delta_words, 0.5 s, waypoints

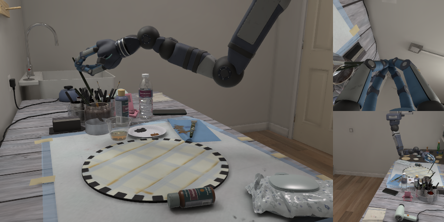R -286 88 975, -92 36 18, -19 -78 59, 1, tips 0 -8 146, 9 0 146, -1 8 146, -10 0 146. Base. Camera 1117, 0 24 97, 100 0 0

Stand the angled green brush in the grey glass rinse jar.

R left 18 down 6 away 58 tipaway 7 tipright 3 close 1t500509495i485500491m501485491r515500491 B500500500
